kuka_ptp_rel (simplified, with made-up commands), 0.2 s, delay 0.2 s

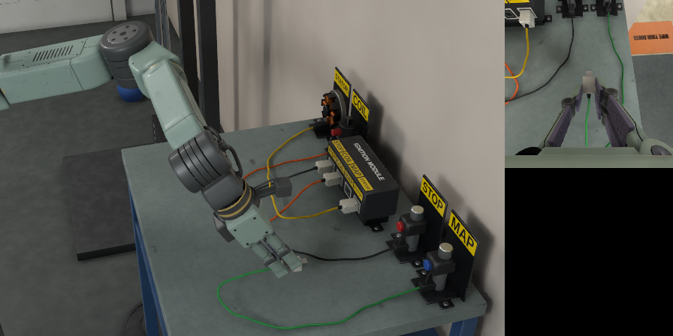R joints -1 105 94 77 105 87 -86, 824 -347 80, 51 9 -86, 18 -98 0, 21. Torso joints 618. Camera 730 -1192 883, 4 80 -59, 100 -5 0

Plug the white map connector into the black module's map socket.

PTP_REL {A1 -5.58, A2 0.38, A3 -0.80, A4 2.88, A5 -0.28, A6 -0.89, A7 1.22}
GRIP(0.1)
